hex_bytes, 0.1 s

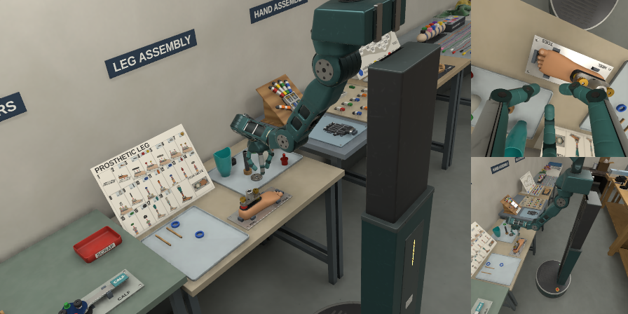R -23 963 1549, 0 100 0, -82 0 -57, 38, tips 0 -27 153, 24 14 152, -24 14 153. Base. Camera 1119, -7 50 86, 99 14 0

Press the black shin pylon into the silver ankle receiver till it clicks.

7A06F28007F67F9720BDB800800800800800800800800800800800800
